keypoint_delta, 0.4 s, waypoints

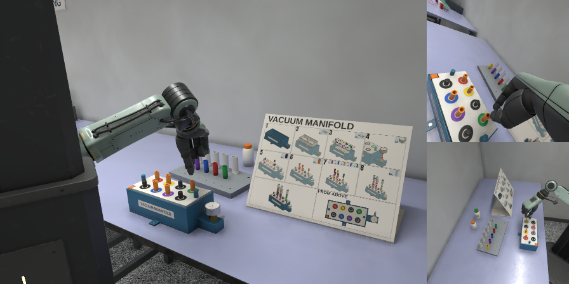R -88 384 974, 1 100 7, 16 -7 99, 0, tips 20 45 149, 22 67 151, 8 52 89, -14 48 80. Base. Camera 545, -2 31 95, 100 6 0

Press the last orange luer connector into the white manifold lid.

R500510500500500500500500500t500505499i501493499m500500499r500501500 B500500500
